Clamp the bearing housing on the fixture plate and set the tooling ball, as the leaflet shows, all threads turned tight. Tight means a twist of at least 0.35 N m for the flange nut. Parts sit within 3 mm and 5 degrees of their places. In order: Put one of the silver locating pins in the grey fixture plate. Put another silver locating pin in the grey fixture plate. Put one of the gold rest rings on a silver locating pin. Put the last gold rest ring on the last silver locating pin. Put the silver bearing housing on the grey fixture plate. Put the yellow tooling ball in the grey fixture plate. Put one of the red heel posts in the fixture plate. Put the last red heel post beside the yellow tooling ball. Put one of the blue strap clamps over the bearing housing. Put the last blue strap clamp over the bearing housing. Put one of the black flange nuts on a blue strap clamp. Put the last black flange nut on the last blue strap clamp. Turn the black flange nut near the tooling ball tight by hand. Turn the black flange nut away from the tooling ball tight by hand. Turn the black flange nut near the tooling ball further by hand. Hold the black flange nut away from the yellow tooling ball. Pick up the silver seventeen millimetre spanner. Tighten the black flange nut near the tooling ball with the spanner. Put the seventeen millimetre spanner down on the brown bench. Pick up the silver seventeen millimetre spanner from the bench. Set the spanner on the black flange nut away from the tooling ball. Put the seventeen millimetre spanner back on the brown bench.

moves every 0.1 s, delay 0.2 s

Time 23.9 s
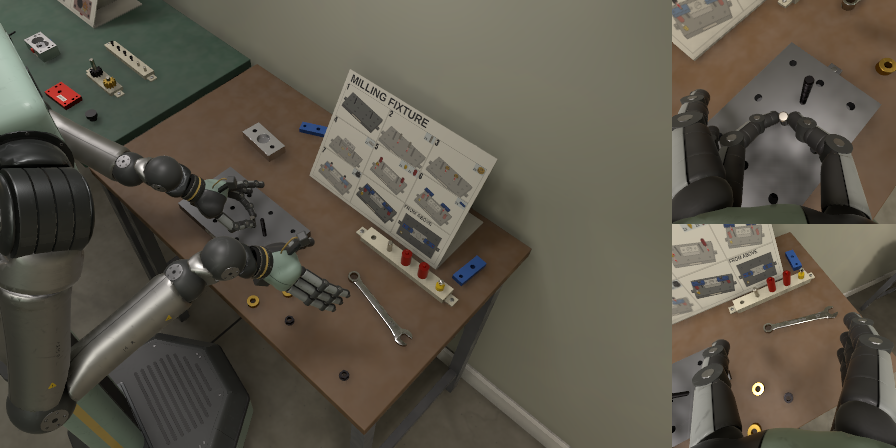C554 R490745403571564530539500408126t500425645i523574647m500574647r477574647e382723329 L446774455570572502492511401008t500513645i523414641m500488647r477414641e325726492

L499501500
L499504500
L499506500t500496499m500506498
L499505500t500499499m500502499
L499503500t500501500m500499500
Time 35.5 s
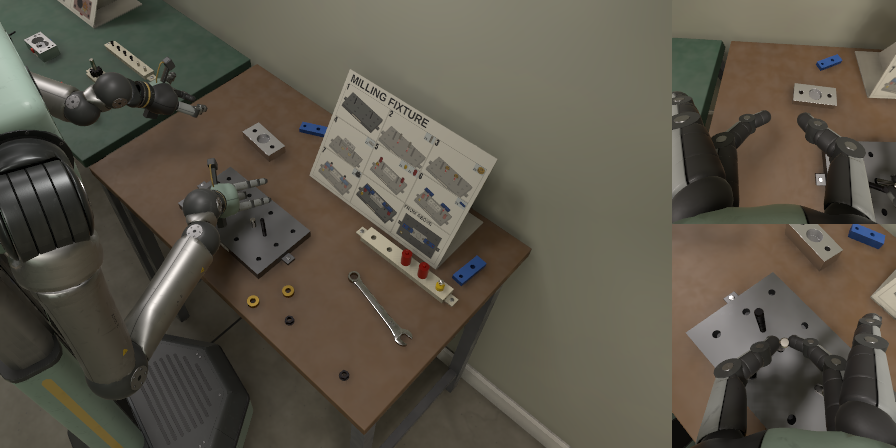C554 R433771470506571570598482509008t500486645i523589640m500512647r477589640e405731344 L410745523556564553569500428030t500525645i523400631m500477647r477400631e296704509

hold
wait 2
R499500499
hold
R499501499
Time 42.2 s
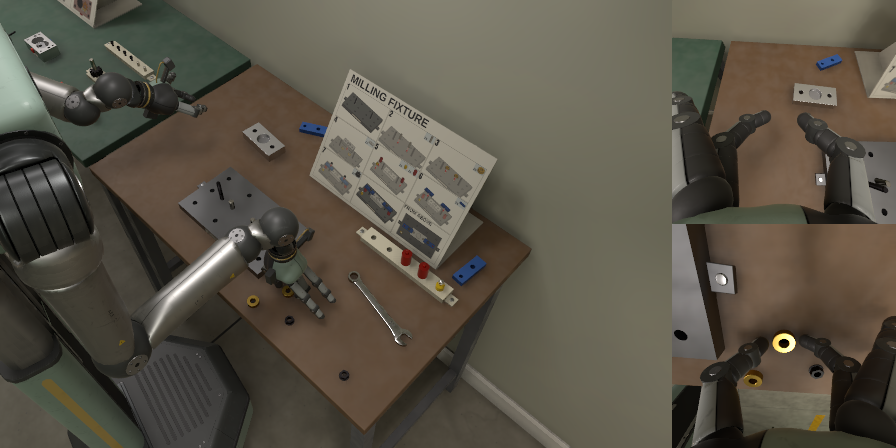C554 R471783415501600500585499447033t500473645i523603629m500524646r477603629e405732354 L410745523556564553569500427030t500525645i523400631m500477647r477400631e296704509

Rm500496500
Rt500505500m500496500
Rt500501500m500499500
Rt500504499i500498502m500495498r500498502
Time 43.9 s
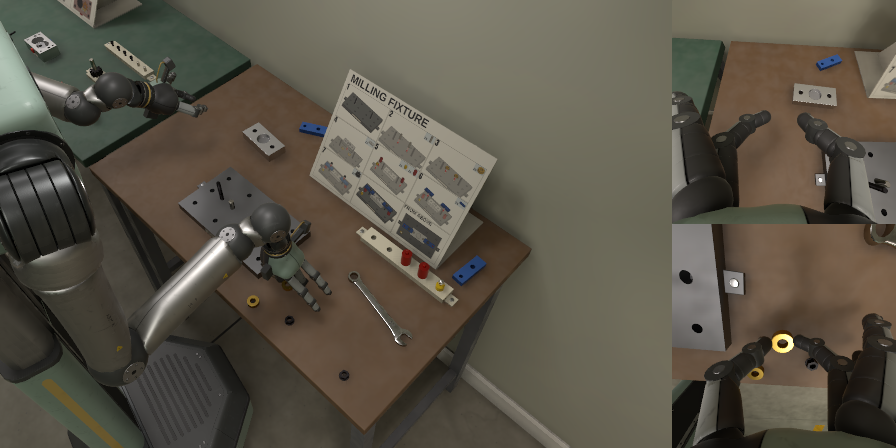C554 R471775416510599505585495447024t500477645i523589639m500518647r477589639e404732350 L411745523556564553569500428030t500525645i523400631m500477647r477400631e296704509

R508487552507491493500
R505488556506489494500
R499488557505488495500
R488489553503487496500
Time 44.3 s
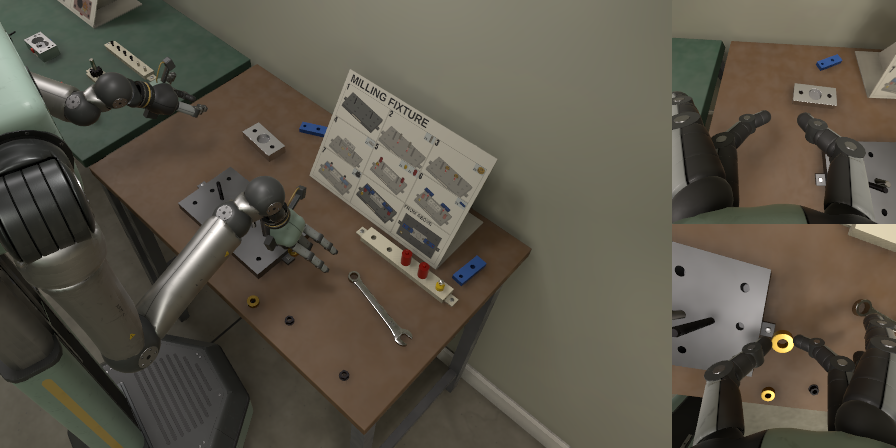C554 R474769436518597517590490458024t500477645i523590638m500518647r477590638e408732357 L411745523556564553569500428030t500525645i523400631m500477647r477400631e296704509

R474490548500487499500
R461493540497487502500
R451495531494487504500t500504499m500494498
R448497521492489505500
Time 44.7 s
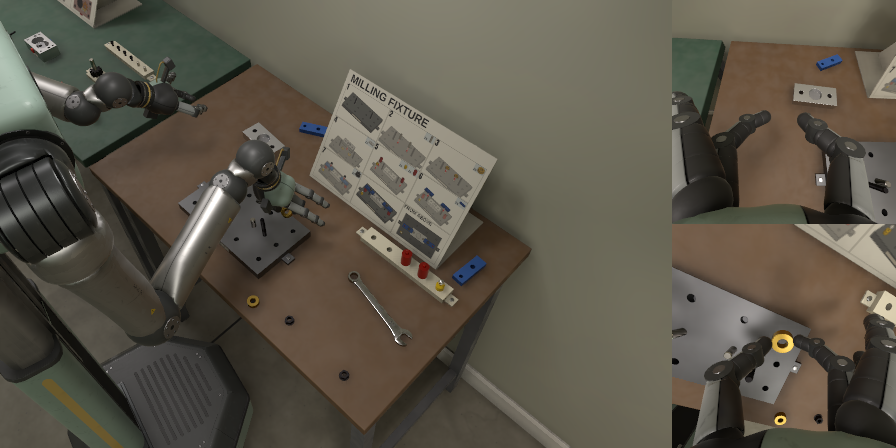C554 R467764459518596522596488476024t500477645i523590638m500518647r477590638e415732368 L411745523556564553569500428030t500525645i523400631m500477647r477400631e296704509

R450498516491490506500
R456499513491491506500i500499501r500499501
R462500511492493505500
R473503508494495504500
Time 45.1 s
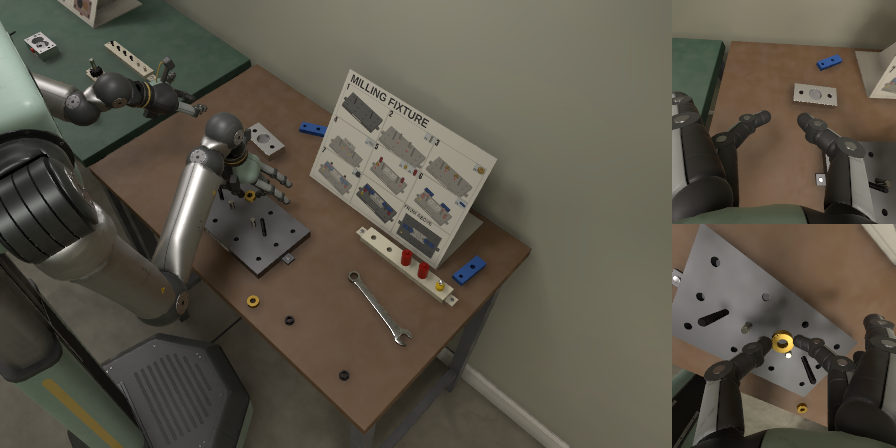C554 R442764469507599510600493495024t500477645i523590638m500518647r477590638e417730379 L410745523556564553569500428030t500525645i523400631m500477647r477400631e296704509

R486509503494498504500
R495511500495499503500
R499507499i500501499m500495498r500501499
R500504498
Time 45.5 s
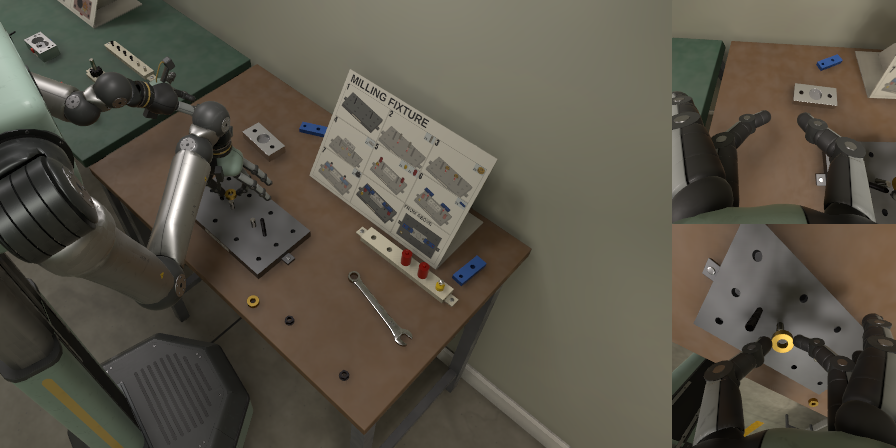C554 R434767472502600501600498500024t500477645i523589639m500518647r477589639e416729385 L410745523556564553569500428030t500525645i523400631m500477647r477400631e296704509

R500503498
hold
R500501499
hold
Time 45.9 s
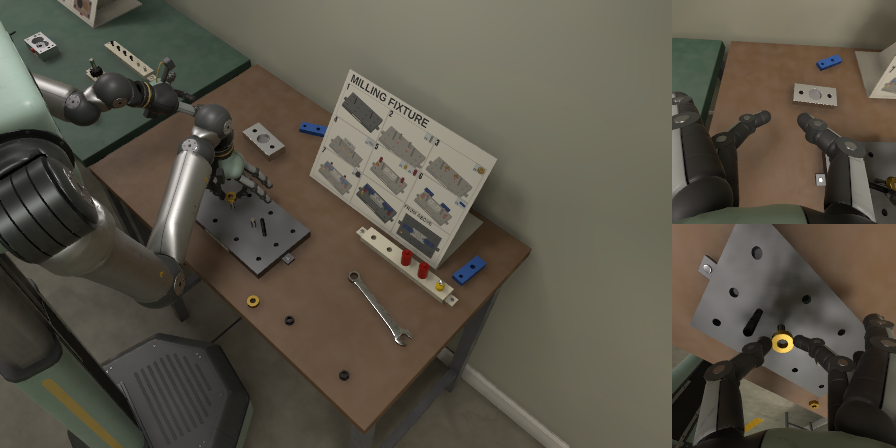C554 R435769472501600500600499501024t500477645i523590638m500518646r477590638e415729385 L411745523556564553569500428030t500525645i523400631m500477647r477400631e296704509

hold
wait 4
R498500498499500500500
R497501498499500501500
hold
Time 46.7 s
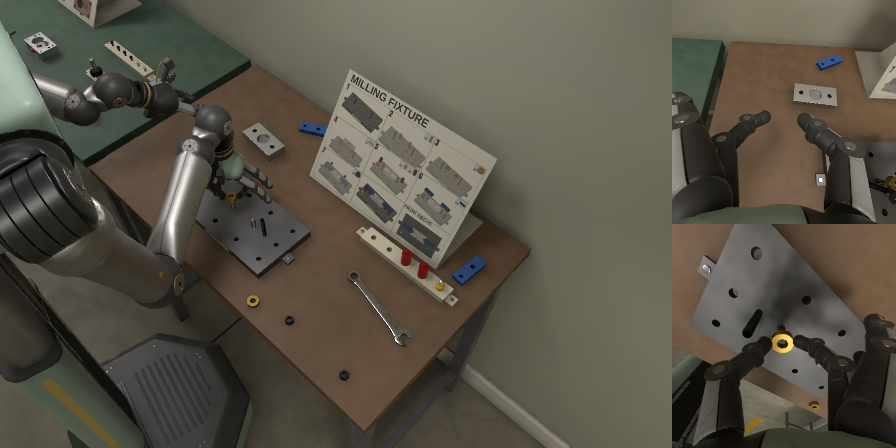C554 R435769472501600500600499501024t500477645i523590638m500518646r477590638e415729385 L410745523556564553569500428030t500525645i523400631m500477647r477400631e296704509

R499500498
R500501498
R500503499
R500503499
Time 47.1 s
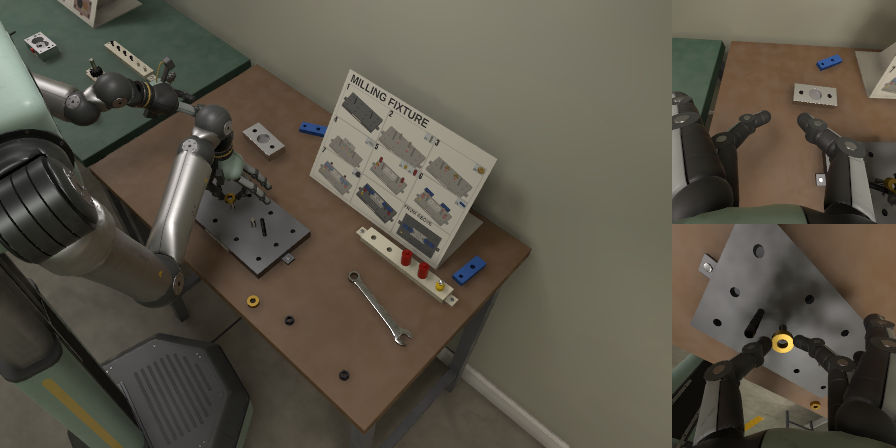C554 R434770472501600499600499501024t500477645i523590638m500518646r477590638e414729386 L410745523556564553569500428030t500525645i523400631m500477647r477400631e296704509

R499502499
R499502499
R500502498
R500501498
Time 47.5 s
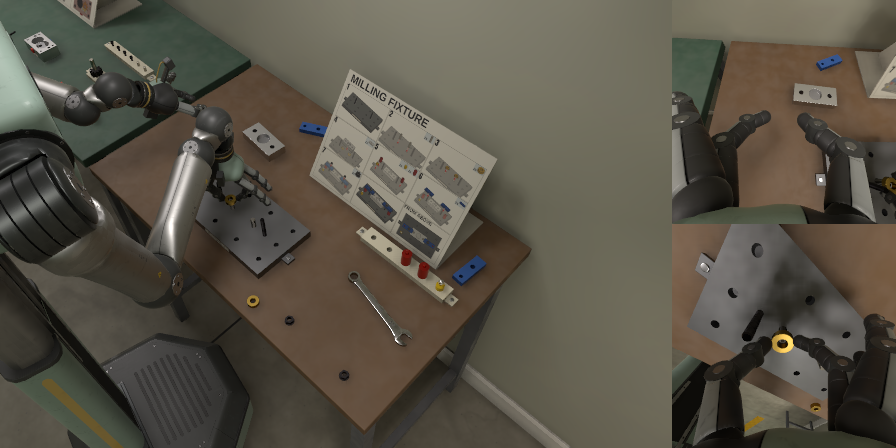C554 R434771472501600499600499501024t500477645i523590638m500518646r477590638e414729385 L411745523556564553569500428030t500525645i523400631m500477647r477400631e296704509

hold
hold
R499503499
R500507499
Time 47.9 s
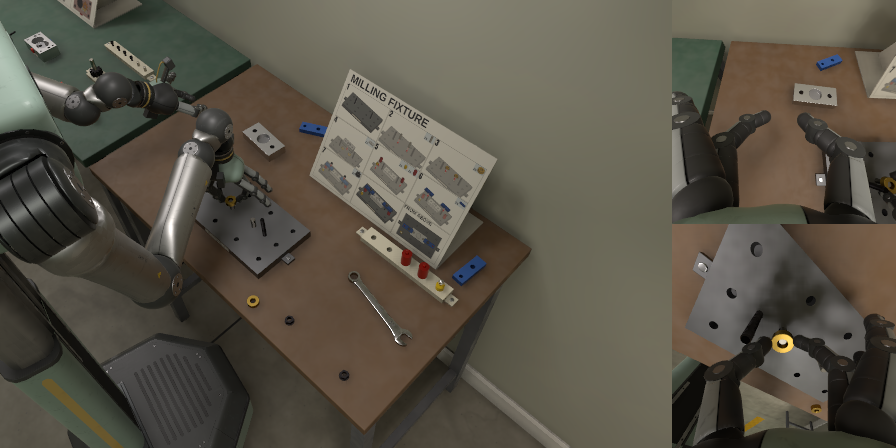C554 R434772472501600499600499501024t500477645i523590638m500518646r477590638e414729385 L410745523556564553569500428030t500525645i523400631m500477647r477400631e296704509

R500509499
R500508499
R500507498
R500506498t500503499m500496499
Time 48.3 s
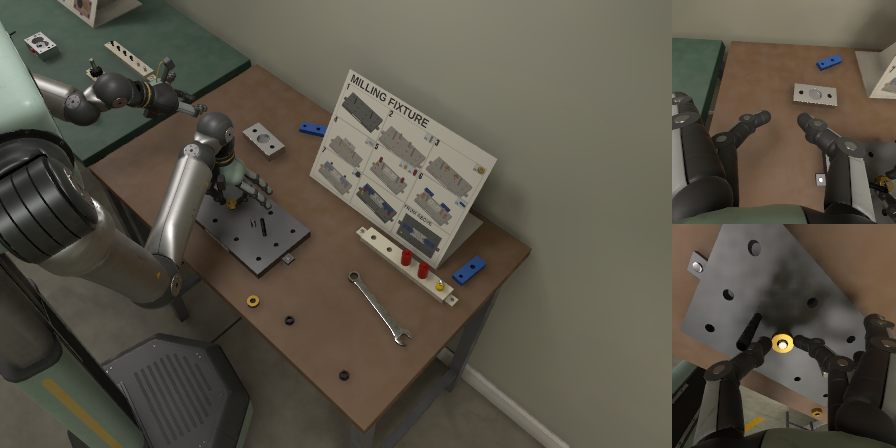C554 R434775472501600499600499501024t500477645i523590638m500518646r477590638e413729385 L410745523556564553569500428030t500525645i523400631m500477647r477400631e296704509

R499504499t500501500m500499500
R499502499t500499500m500501500
hold
Rt500498500m500501500
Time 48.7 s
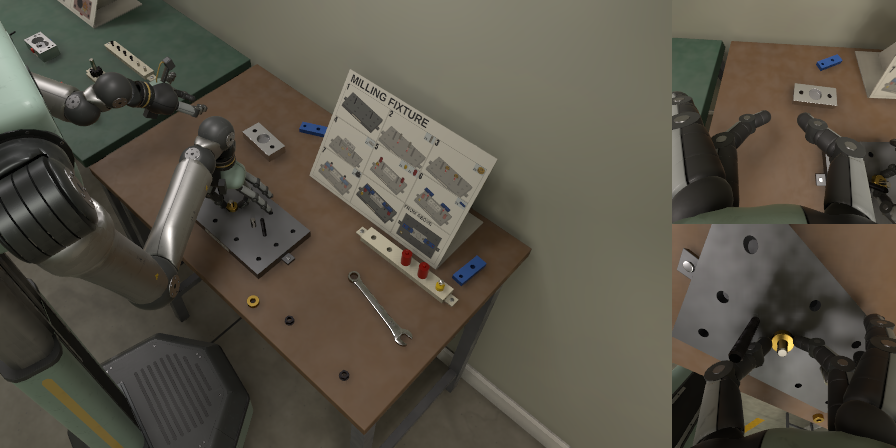C554 R434778472501600499600499501024t500477645i523590638m500519646r477590638e413729385 L410745523556564553569500428030t500525645i523400631m500477647r477400631e296704509

Rt500498500m500501500
Rt500495500m500503500
Rt500493500i500504497m500507500r500504497
Rt500492500i500508495m500509500r500508495
Rt500493501i500509494m500509501r500509494
R500498498t500494501i500507494r500507494
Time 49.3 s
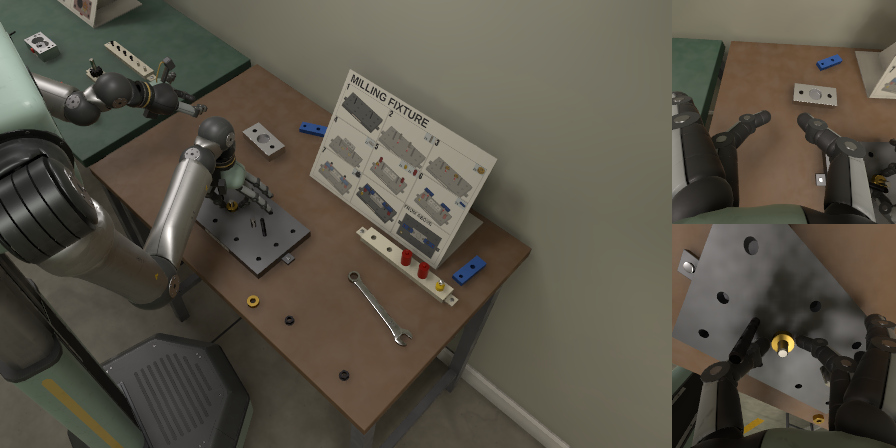C554 R434778472501600500600499501032t500473644i523592637m500523646r477592637e412729385 L411745523556564553569500428030t500525645i523400631m500477647r477400631e296704509

R500491498502500499500t500499501i500505496m500503501r500505496
R500482498505500498500t500504499i500502498m500493498r500502498
R500472495508502498500t500515496i500501499m500477493r500501499
R502466487511505497500t500501500i500503497m500499500r500503497
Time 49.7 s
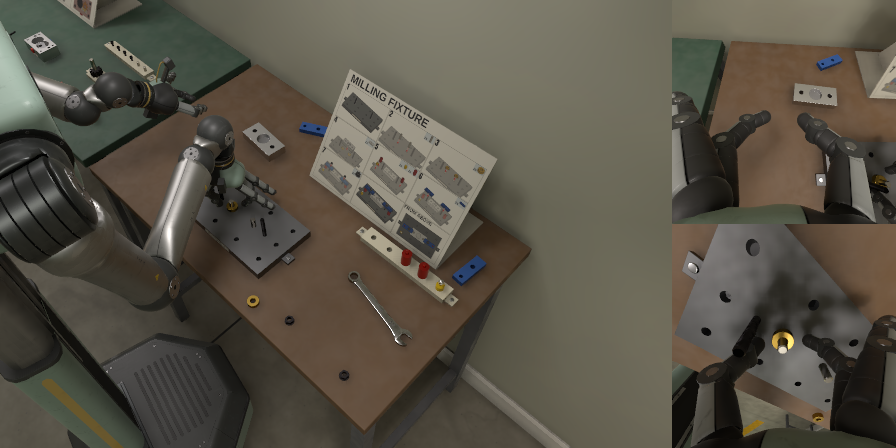C554 R434775472501600502600498501043t500468645i523599632m500529647r477599632e413729384 L411745523556564553569500428030t500525645i523400631m500477647r477400631e296704509

R507470470514512496500t500504500i500503497m500498500r500503497
R511477454516520497500t500496501m500511503
R513485443516525498500t500497501i500503498r500503498
R514492439514528499500
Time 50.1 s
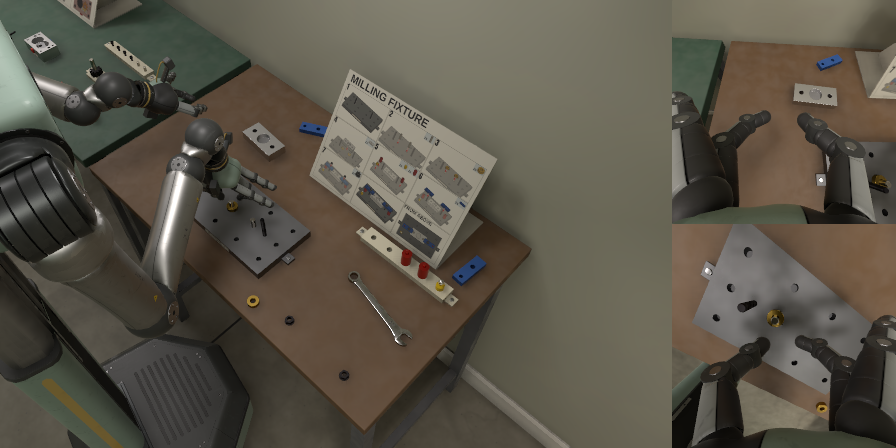C554 R436763463508598519599495487028t500475644i523599633m500521645r477599633e414732372 L410745523556564553569500427030t500525645i523400631m500477647r477400631e296704509

R516497437509529501500i500504496r500504496
R516500439504529503500
R516502440499530505500i500502498r500502498
R516506441494529508500e500487467
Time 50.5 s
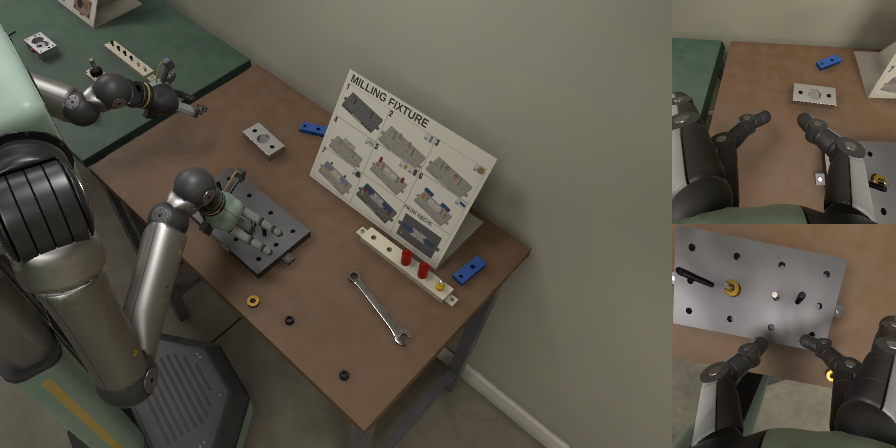C554 R443759437518593531585501447036t500472645i523601630m500526646r477601630e410730341 L410745522556564553569500427030t500525645i523400631m500477647r477400631e296704509

R516512445491527510500
R513518454489523511500
R509525470488515511500
R505529486489507511500
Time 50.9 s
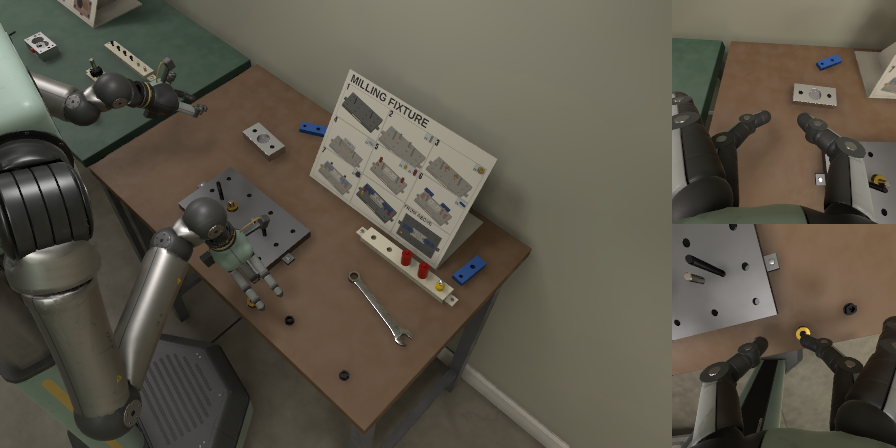C554 R450763413516598516556504417037t500472645i523603629m500526646r477603629e408725326 L411745523556564553569500427030t500525645i523400631m500477647r477400631e296704509

R502526495491503509500
R500519499494501506500
R499509499
hold
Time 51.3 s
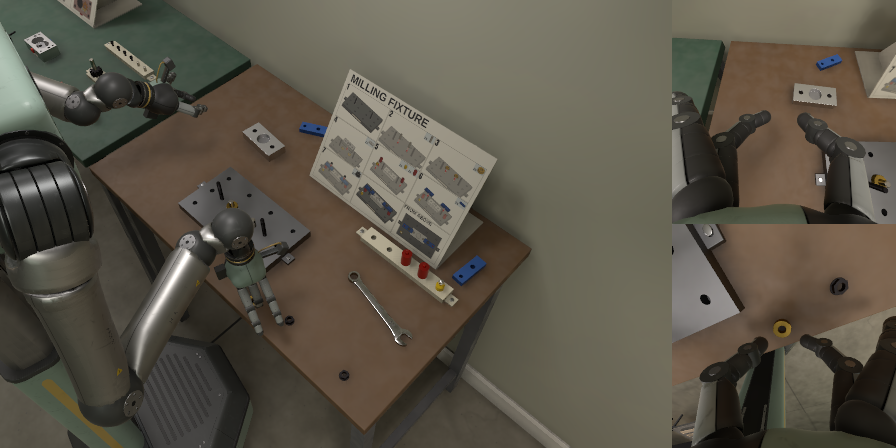C554 R452774407502600500546499411037t500472645i523603629m500526646r477603629e407727332 L411745523556564553569500428030t500525645i523400631m500477647r477400631e296704509

hold
hold
hold
R500501500
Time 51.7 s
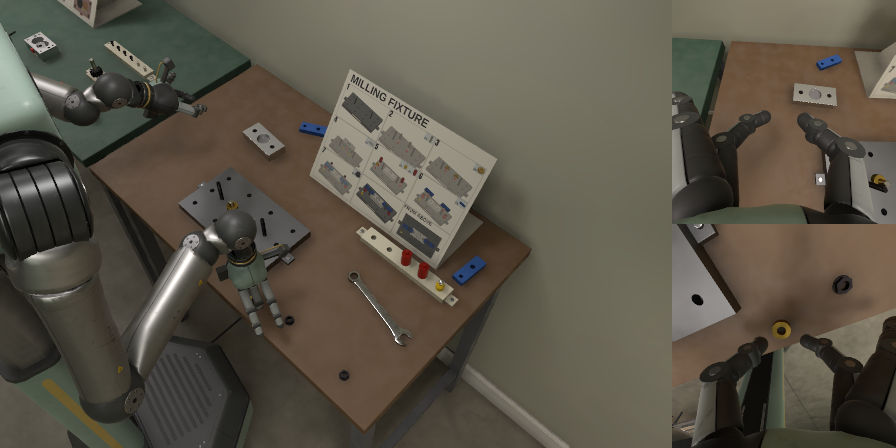C554 R451776407501600499546499411037t500472645i523603629m500526646r477603629e407728334 L410745523556564553569500428030t500525645i523400631m500477647r477400631e296704509

R499506500
R499512500
R499515499
R499514499
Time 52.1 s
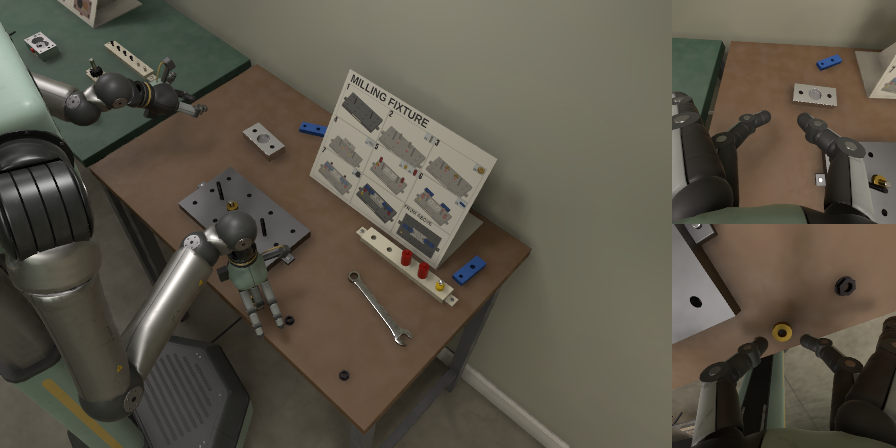C554 R452778407501600499546499411037t500472645i523603629m500526646r477603629e406728334 L411745523556564553569500428030t500525645i523400631m500477647r477400631e296704509

R498512499
R499508499
R500504499
hold
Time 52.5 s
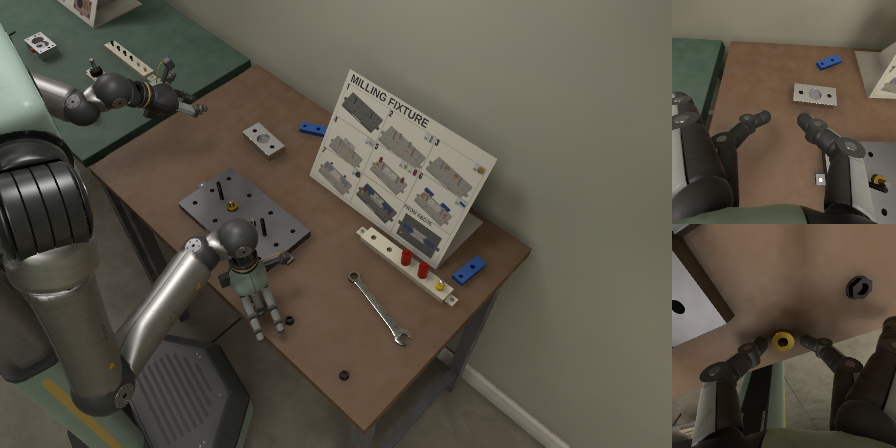C554 R451783408501600499546499411036t500472645i523603629m500526646r477603629e402729337 L411745523556564553569500428030t500525645i523400631m500477647r477400631e296704509

R500503498499500500500t500502500m500497500
Rt500504500m500496500
Rm500496500
Rm500496500
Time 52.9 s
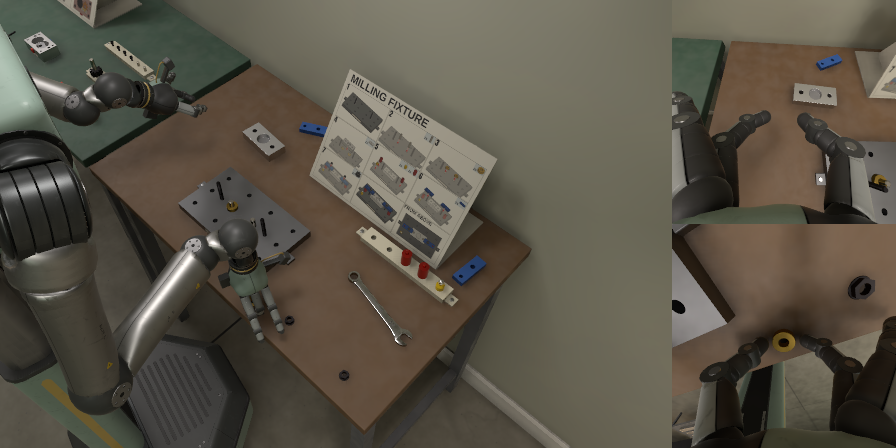C554 R451783408500600499547499411034t500473644i523603629m500525646r477603629e401729337 L410745523556564553569500428030t500525645i523400631m500477647r477400631e296704509

Rm500496500
Rt500504500m500496500
Rm500496500
Rm500496500
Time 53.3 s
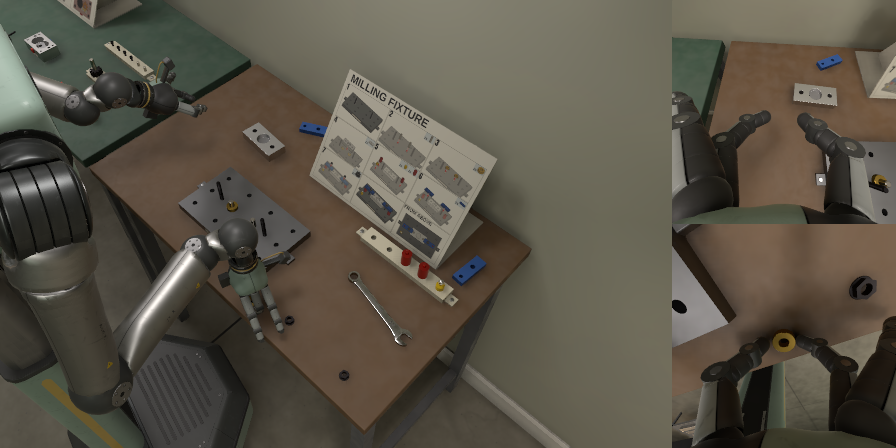C554 R451783408500600500547499411029t500474644i523603629m500521646r477603629e401729338 L410745523556564553569500428030t500525645i523400631m500477647r477400631e296704509

Rm500496500
Rt500504500m500501500
Rt500502500i500499501m500497499r500499501
Rt500503499i500495504m500495498r500495504
Ri500494505m500494498r500494505
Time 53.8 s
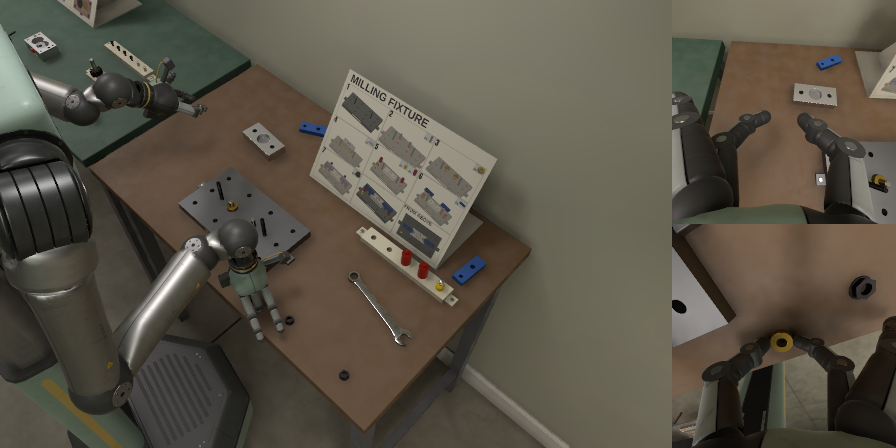C554 R451783408500600500546499411026t500475645i523603629m500518647r477603629e401729337 L410745523556564553569500428030t500525645i523400631m500477647r477400631e296704509

Ri500494505r500494505
Ri500494504m500496499r500494504
Ri500494504m500497499r500494504
Ri500494504r500494504
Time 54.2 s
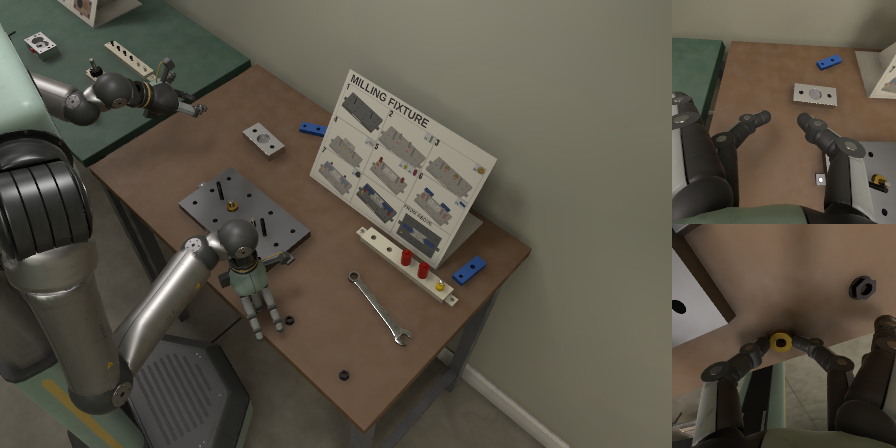C554 R451783408500600500546499411024t500475644i523597634m500517646r477597634e401729337 L410745523556564553569500428030t500525645i523400631m500477647r477400631e296704509

R501499497500500499500
R500493497501500497500
R500484498503500495500t500504500i500498502r500498502
R499475498506500493500
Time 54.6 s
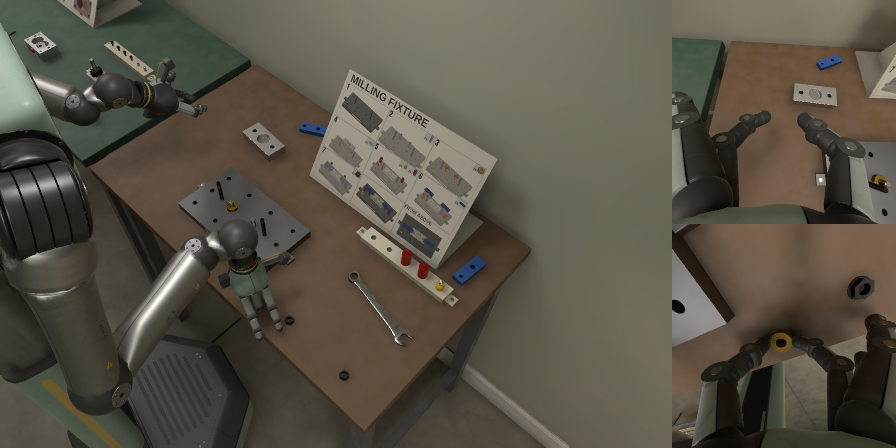C554 R451783408501600500546499411024t500475644i523591638m500517646r477591638e401729337 L411745523556564553569500428030t500525645i523400631m500477647r477400631e296704509

R498466499508499491500
R498459500510498488500
R498457507511493486500
R498458518510485485500
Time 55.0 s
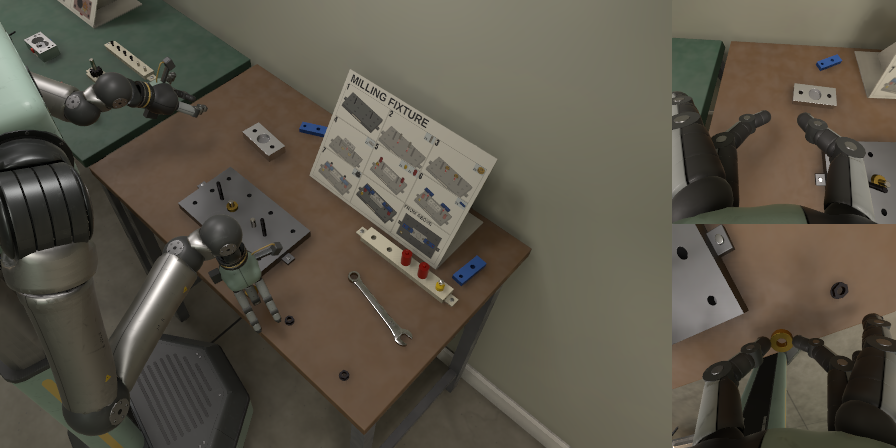C554 R451771408513599510547502412024t500476645i523589639m500517646r477589639e402726328 L411745523556564553569500428030t500525645i523400631m500477647r477400631e296704509

R498467529507477486500
R497480536503472488500
R497490540500470491500
R497495540497470493500
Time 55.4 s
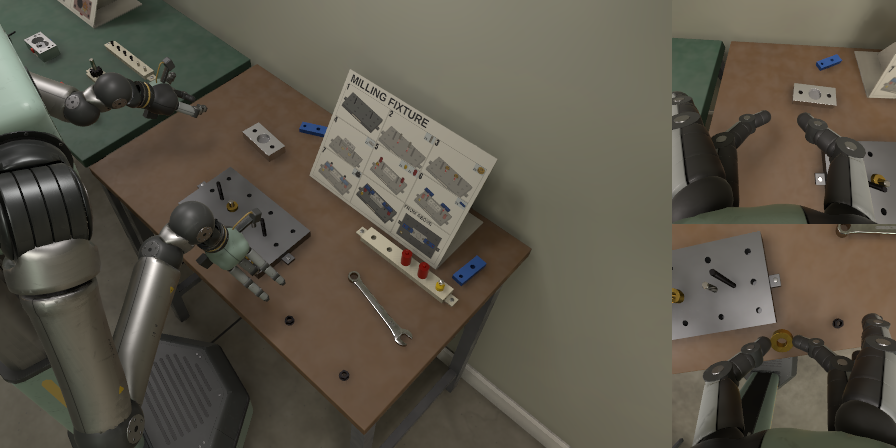C554 R451755417528592528569500428024t500476645i523589640m500517646r477589639e412720318 L411745522556564553569500428030t500525645i523400631m500477647r477400631e296704509

R496498540494470495500
R497500540491470496500
R498501539489471498500
R499502538487471500500
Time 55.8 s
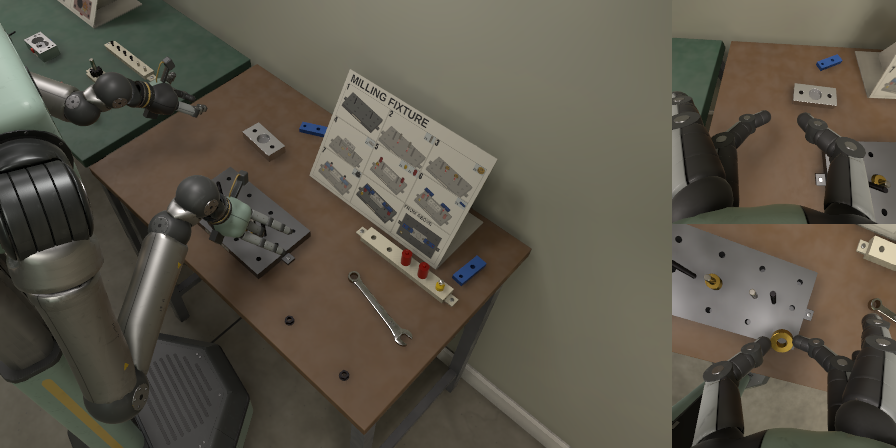C554 R449753435523591534594489467024t500476645i523589640m500517646r477589639e409727334 L410745523556564553569500428030t500525645i523400631m500477647r477400631e296704509

R498505535486474502500
R498508532485477502500
R498514524486482503500
R499522514487489505500
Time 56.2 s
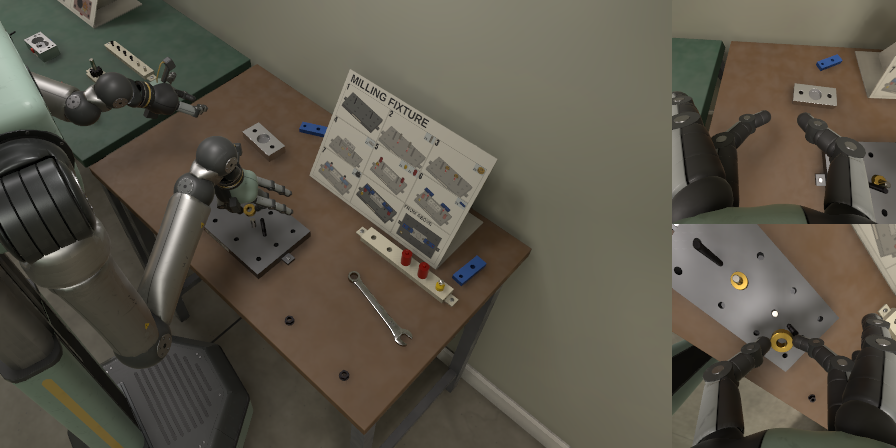C554 R449756452511597521599486510024t500476645i523589640m500517646r477589639e413732358 L411745523556564553569500428030t500525645i523400631m500477647r477400631e296704509

R499524505489495505500
R500520500492499504500
R500513499496500502500
R500508499499500501500
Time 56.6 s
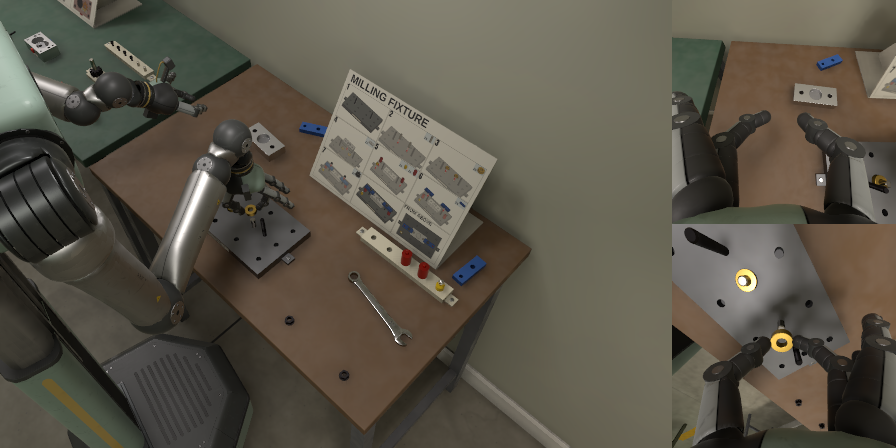C554 R448765458503600503596496527024t500476645i523589640m500517646r477589639e416731373 L410745523556564553569500428030t500525645i523400631m500477647r477400631e296704509

R500504499
R499503498
R499502498
R500501498
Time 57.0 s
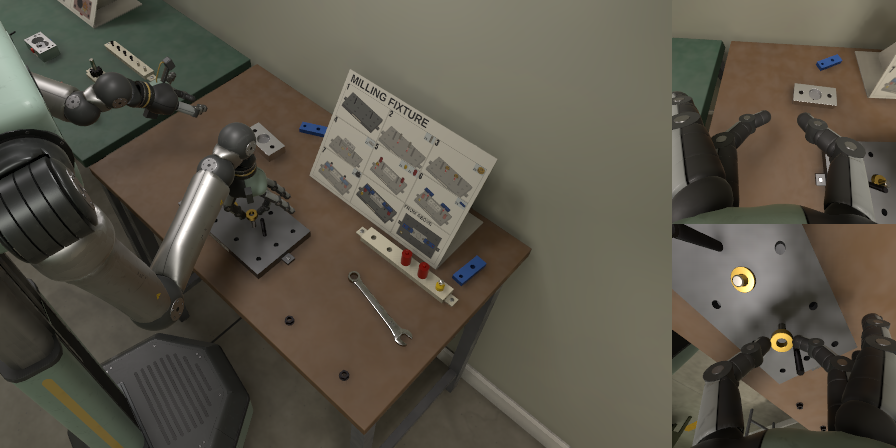C554 R448768458502600501596498527024t500476645i523589640m500517646r477589639e416731375 L410745523556564553569500428030t500525645i523400631m500477647r477400631e296704509

hold
R500500499
hold
hold
hold
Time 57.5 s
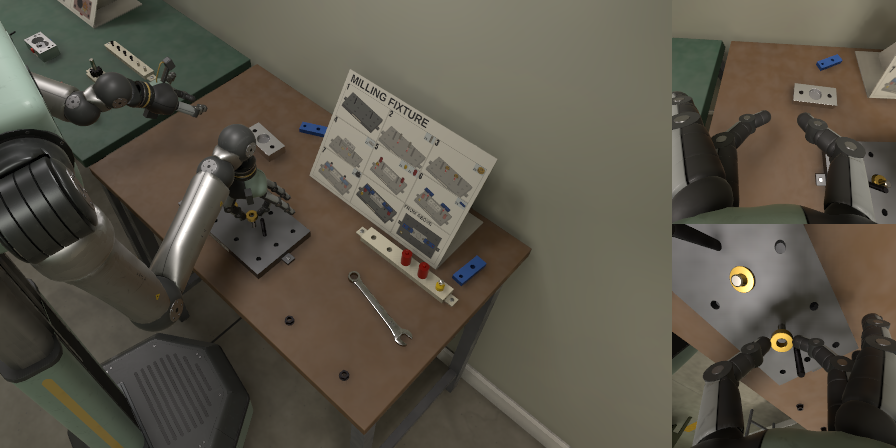C554 R448769458502600501596498527024t500476645i523589640m500517646r477589639e415731375 L410745523556564553569500428030t500525645i523400631m500477647r477400631e296704509

hold
R500500498499500502500
R500501498498500504500
R500502499
R500503500
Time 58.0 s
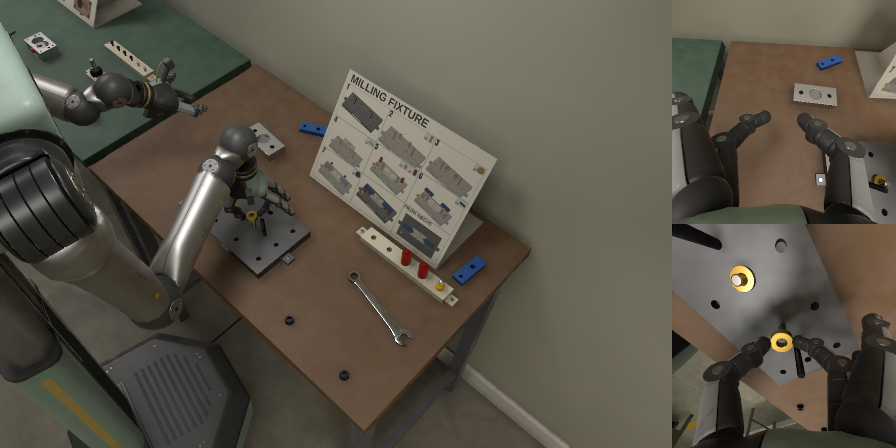C554 R448770457500600500596500527024t500476645i523589640m500517646r477589639e415731376 L410745523556564553569500428030t500525645i523400631m500477647r477400631e296704509

R500503498
R500502498
R500502498
R499502499
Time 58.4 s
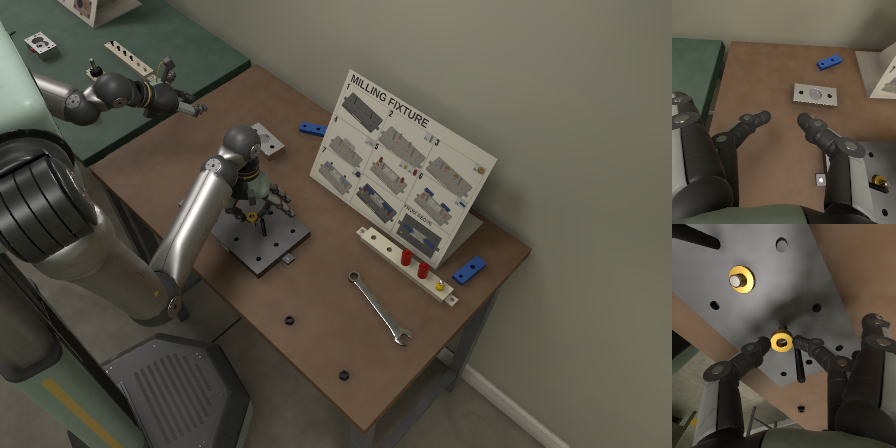C554 R449771458498600499596502527024t500476645i523589640m500517646r477589639e414731377 L410745523556564553569500428030t500525645i523400631m500477647r477400631e296704509

R499501499
hold
hold
R500504498
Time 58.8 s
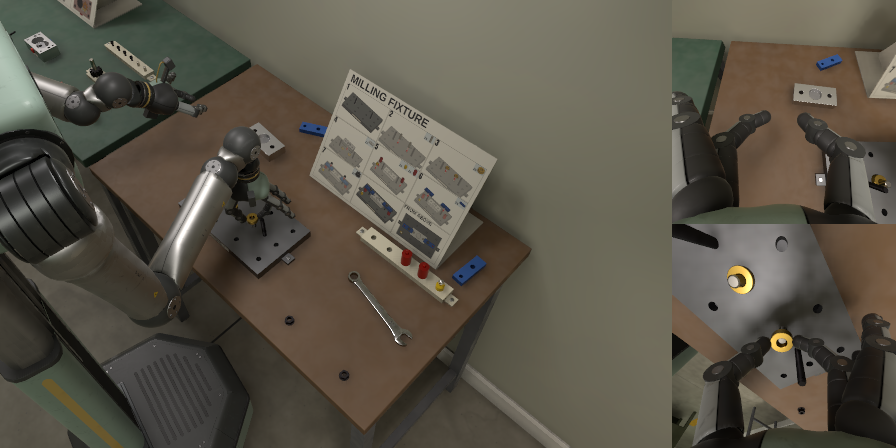C554 R448772458498600499596502526024t500476645i523589640m500517646r477589639e414731377 L411745523556564553569500428030t500525645i523400631m500477647r477400631e296704509

R500508498
R499509499
R500508499
R500508499
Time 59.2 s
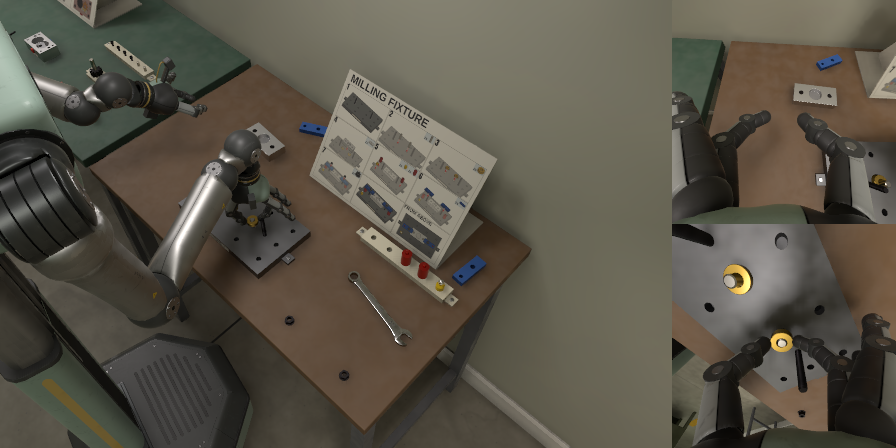C554 R448774457498600499596502527024t500476645i523589640m500517646r477589639e414731377 L410745523556564553569500428030t500525645i523400631m500477647r477400631e296704509

R500507499m500497500
R499505499t500501500m500499500
Rt500499500m500500499
R499502498m500501500
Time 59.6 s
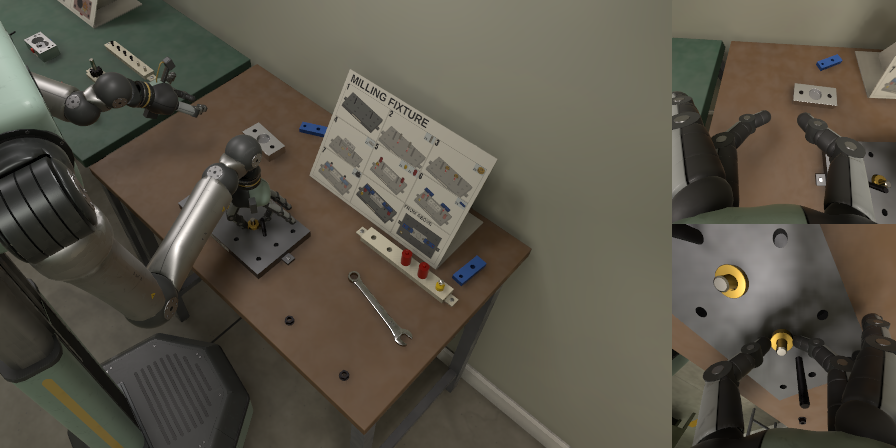C554 R449778458498600499596502526024t500476645i523589640m500517646r477589639e413731377 L410745523556564553569500428030t500525645i523400631m500477647r477400631e296704509

Rt500499500m500501500
Rt500498500m500502500
Rt500496500m500504501
Rt500494500m500506501
Rt500493500m500507501
Rt500494500m500508501
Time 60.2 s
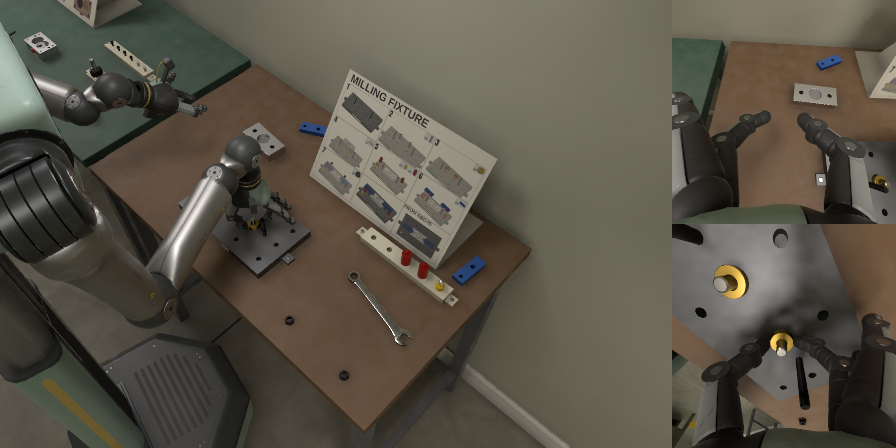C554 R448778458498600499596502526027t500474644i523589640m500518645r477589639e413731377 L410745523556564553569500428030t500525645i523400631m500477647r477400631e296704509

hold
Rt500497501m500507502
Lt500508503i500501501m500491502r500501501
Rm500507502 Lt500526505i500509506m500478503r500509506
Rt500500501 Lt500539503i500519512m500461502r500519512
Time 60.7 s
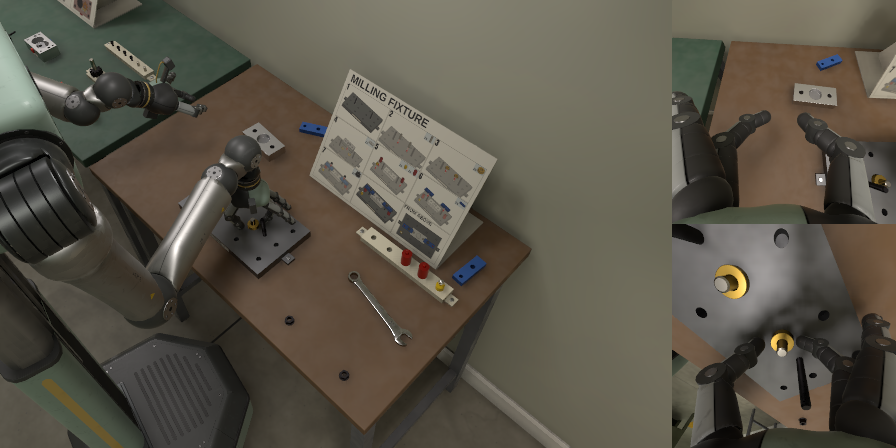C554 R448778458498600499596502527036t500468644i523589640m500522645r477589639e413731376 L410745523556564553569500428030t500525645i523400631m500477647r477400631e296704509

Rm500506502 Lt500543498i500523513m500461499r500523513
Rt500501500 Li500517509m500473497r500517509
Lt500518495m500484496
Rm500505502 Lt500509497
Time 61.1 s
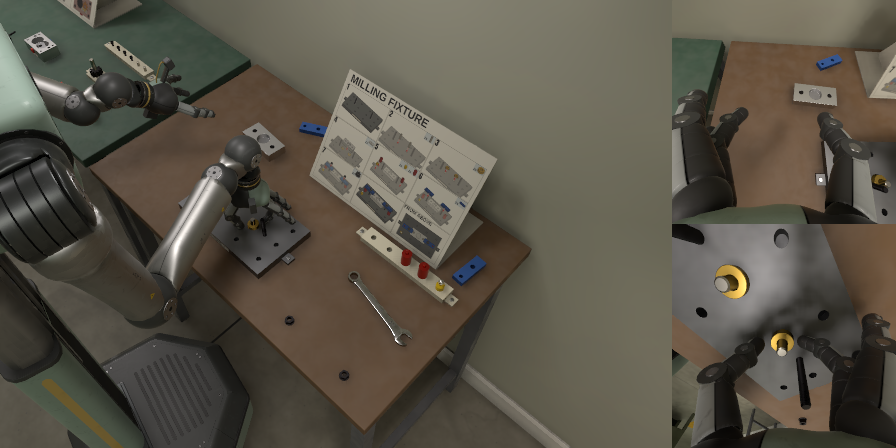C554 R448778458498600499596502527038t500468645i523589640m500523645r477589639e413731377 L410745523556564553569500428097t500557650i523416642m500442650r477416642e296704509

Rt500502500 Lm500495499
R500500499i500514490m500506502r500514490 L501499498t500500499i500503500m500501500r500503500
R500492498502500500500t500503499i500513490m500500501r500513490 L504501498500503503500t500495500i500507500m500506500r500507500
R501483497504501498500t500503500i500510492m500503501r500510492 L507502497501507505500t500492500i500509500m500510500r500509500
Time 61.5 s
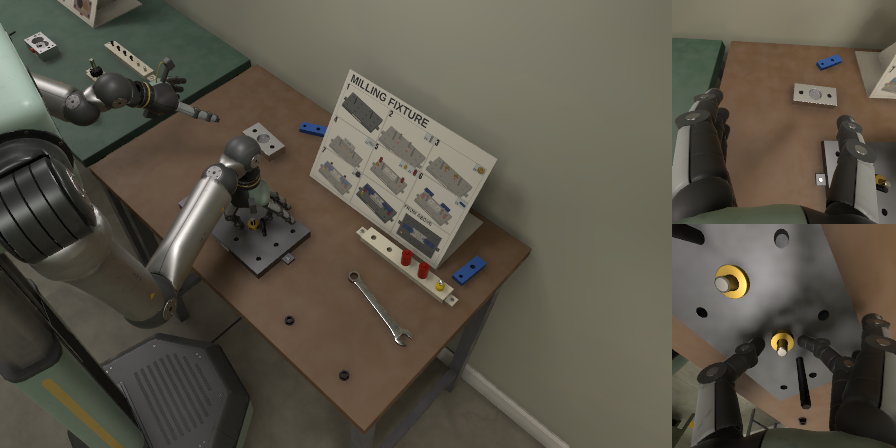C554 R448778458498600499596502527037t500468645i523589640m500523646r477589639e413731376 L410745523556564553569500428126t500575645i523425646m500427647r477425646e296704509

R501476495506502497500i500504496r500504496 L510502497501510507500t500490500i500510500m500511500r500510500
R501473493508503496500m500501500 L511503496501511508500t500490500i500510500m500511500r500510500
R504476488508505495500i500504496r500504496 L510504495501512509500t500492500i500511500m500511500r500511500
R508482481508508495500i500504496r500504496 L510505494501512509500t500494500i500511500m500511500r500511500
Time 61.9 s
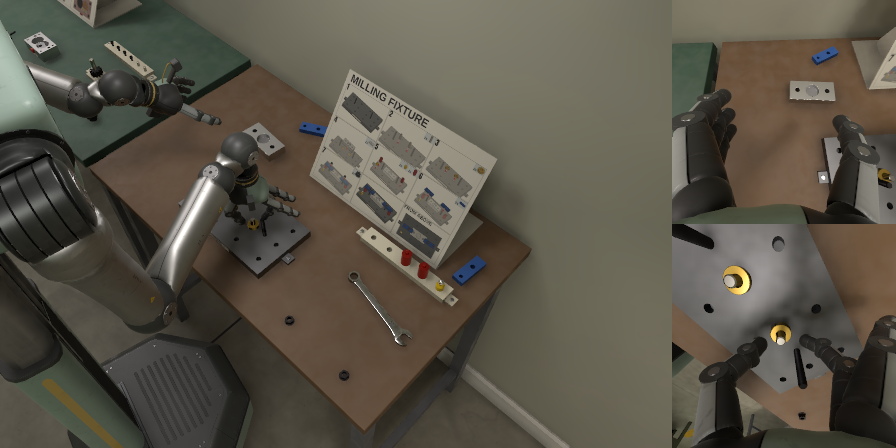C554 R449772457501600505597498525037t500471645i523600632m500526647r477600632e412731373 L414746522556567548562505422113t500567646i523435647m500437647r477435647e296700514

R510486476509511495500 L510505495501512509500t500494499i500511500m500511500r500511500e509523483
R510488475509512495500 L510505495501512508500t500494499i500511500m500510500r500511500e515536470
R511488474509512495500 L510507496501512509500t500493499i500504500m500504500r500504500e525539469
R512489472510513494500 L511508497501513510500t500491500i500504500m500503500r500504500e537533479
